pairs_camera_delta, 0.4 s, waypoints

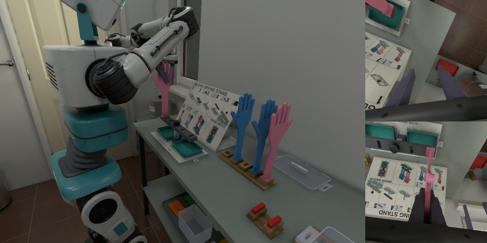R -88 -216 979, 41 71 58, -51 -35 79, 8. L -98 -253 1195, -2 92 40, -88 -20 43, 54. Base. Camera 497, 2 -92 -39

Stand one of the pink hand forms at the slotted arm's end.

R: position x=+0 y=+0 z=+0 rotation rx=+0.1 ry=-0.1 rz=+0.3 grip=+24 | L: position x=+0 y=+0 z=+0
